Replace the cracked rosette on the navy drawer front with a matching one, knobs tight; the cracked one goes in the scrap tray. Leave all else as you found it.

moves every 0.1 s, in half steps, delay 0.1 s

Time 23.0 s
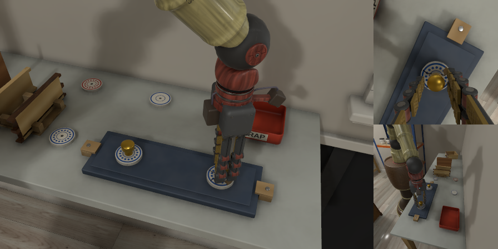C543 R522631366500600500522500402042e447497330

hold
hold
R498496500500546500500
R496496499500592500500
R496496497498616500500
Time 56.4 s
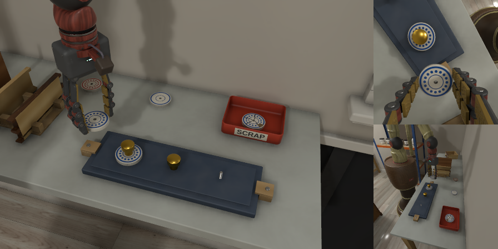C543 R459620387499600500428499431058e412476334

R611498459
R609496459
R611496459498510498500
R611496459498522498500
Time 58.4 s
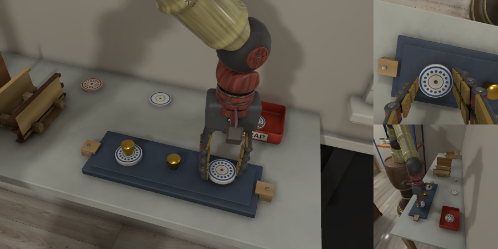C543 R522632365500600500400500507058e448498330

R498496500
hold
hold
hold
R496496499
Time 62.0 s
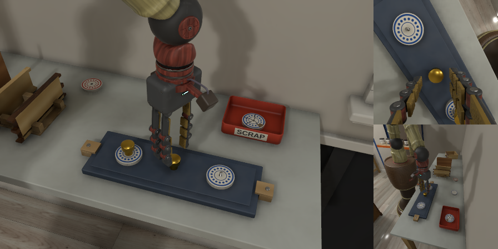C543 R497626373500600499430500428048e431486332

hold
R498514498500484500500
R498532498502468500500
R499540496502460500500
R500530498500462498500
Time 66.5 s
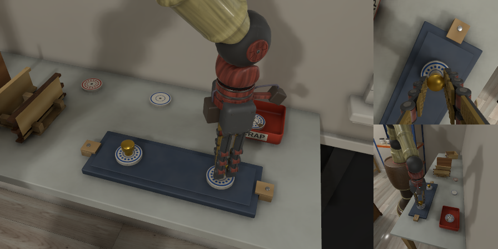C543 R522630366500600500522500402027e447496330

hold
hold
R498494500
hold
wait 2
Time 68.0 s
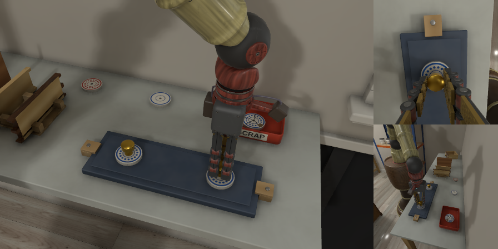C543 R522630366500600500462500408027e448496330

R498500498500618500500
R498500498500618500500
R498500498498618500500
R498500498498618500500
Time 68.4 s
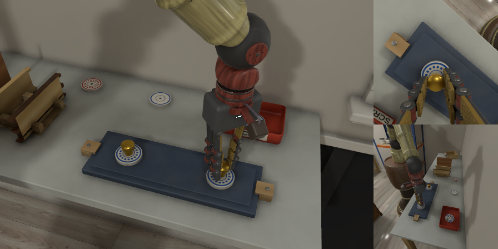C543 R522630366500600500406500466027e448496330

R496500497500618500500
R496500497500618500500
R496500497500618500500
R496500497500618500500
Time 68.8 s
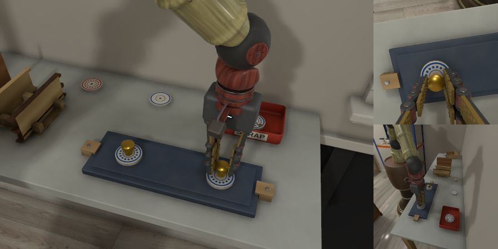C543 R522630366500600500417500556027e447496330

R496500497500618500500
R496500499498618500500
R496500499498618500500
R496500499500618500500
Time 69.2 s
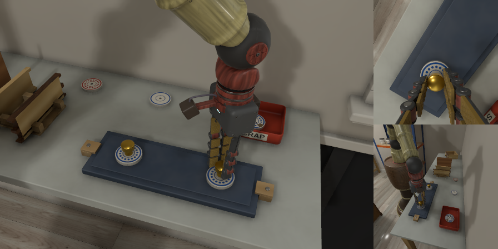C543 R522630366500600500475500597027e447496330

R496500499500618500500
R496500499500618500500
R496500499500618500500
R496498499500618500500
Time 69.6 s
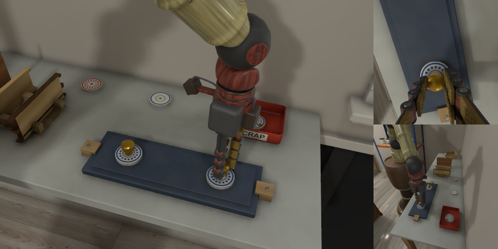C543 R522630365500600500555500583027e447496330

R498498500500618500500
R498498500500618500500
R498498500498618500500
R498498500498616500500
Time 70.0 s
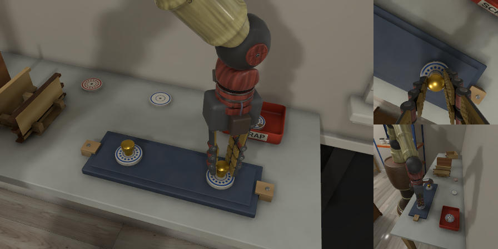C543 R522630365500600500599500515027e447496330

R498498500500616500500
R498498500500618500500
R498500500500612500515
R498498500500574500500
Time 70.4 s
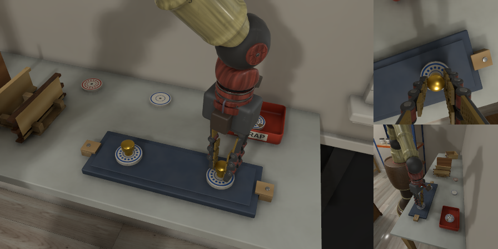C543 R522630366500600500578500438027e447496330

R498498500500534500500
hold
hold
hold
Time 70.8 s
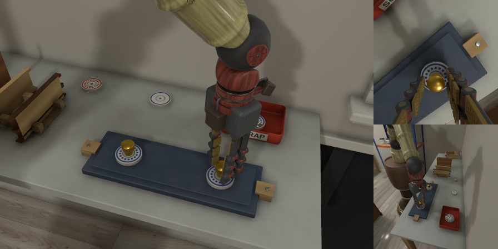C543 R522631366500600500561500421041e448497330

hold
hold
hold
R498498500500454500500
R498498500500408500500
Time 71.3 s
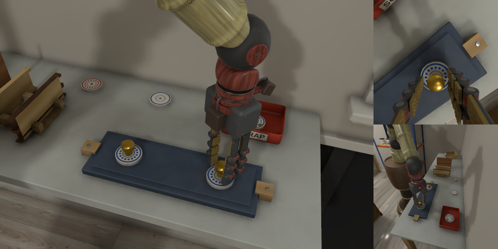C543 R522631366500600500563500422042e447497330

R498496500500384500500
R498496500500382500500
R498496500500382500500
R498496498502382500500
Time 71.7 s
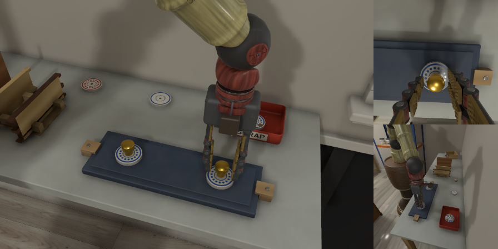C543 R522631366500600500600500491042e447497330

R498496498502382500500
R496496497500382500500
R496496499500382500500
R498496502500382500500
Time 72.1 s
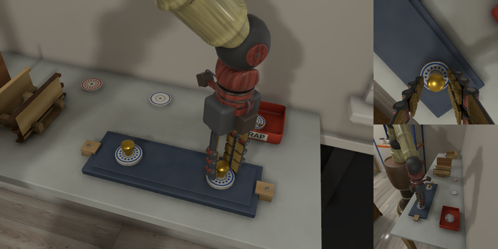C543 R522631365500600500573500568042e447497330

R498496500500382500500
R498498500500382500500
R498496498500382500500
R498496498500382500500
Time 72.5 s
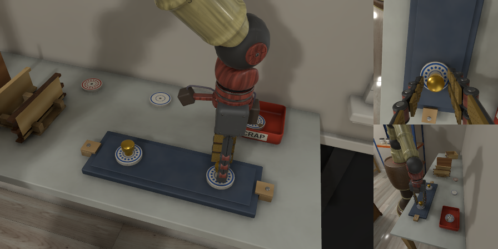C543 R522631366500600500499500600042e447497330

R498496500500382500500
R498498500500382500500
R498498500500382500500
R498496500500382500500
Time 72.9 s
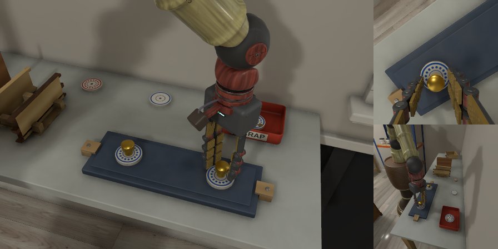C543 R522631366500600500425500566042e447497330

R498496500500382500500
R498496500500382500500
R496496499500382500500
R496496499500382500500
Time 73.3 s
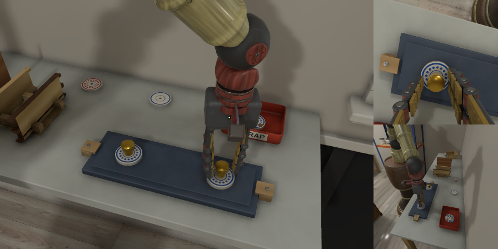C543 R522631366500600500401500488042e447497330

R498496500500382500500
R498498500500382500500
R498498500500382500500
R496496497500382500460
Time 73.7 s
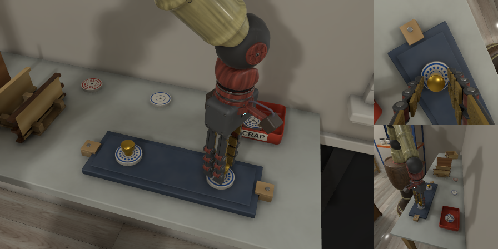C543 R522631366500600500442500419042e447497330

R498496498500384500460
R498496500500390500460
R498496500500428500500
hold
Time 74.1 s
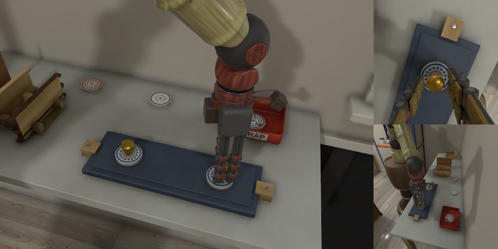C543 R522631366500600500517500401040e447497330

R498496500500496500463
hold
hold
hold
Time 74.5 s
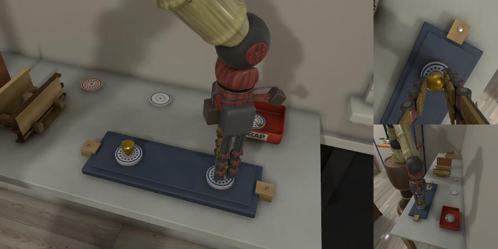C543 R522630366500600500522500402028e447497330

R496498497500546500500
R496498497500592500500
R496498497500616500500
R496498499500618500500
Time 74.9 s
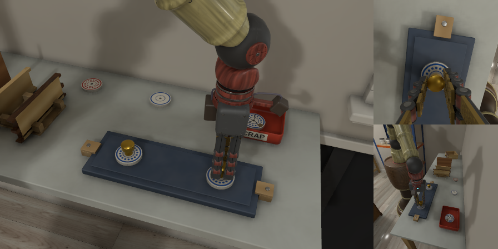C543 R522630366500600500481500402027e447497330

R496498499500618500500
R496498499500618500500
R496498499500618500500
R496498499500618500500
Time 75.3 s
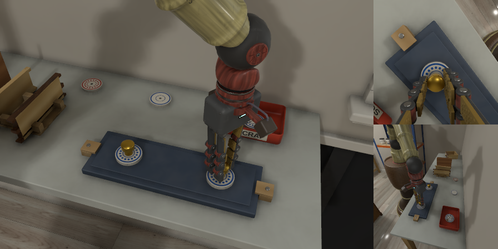C543 R522631366500600500410500457027e447497330

R496498499500618500500
R498498500500618500500
R498498500500616500500
R498498500498616500500
